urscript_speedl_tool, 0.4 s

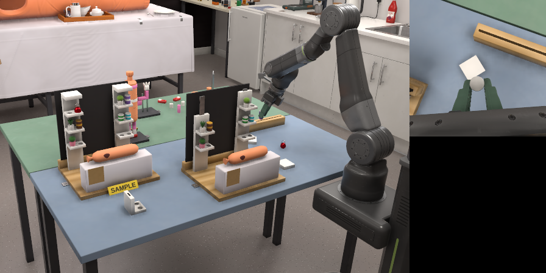R 271 712 1895, -33 92 21, 52 -1 85, 20. Base. Camera 1607, 1 40 92, 100 -3 0

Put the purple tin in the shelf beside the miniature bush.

speedl(in_tool([-0.011, -0.165, -0.159, 0.07, -0.01, -0.19]), a=5)
rq_move(218)
set_base([0.000, 0.000, 0.000])
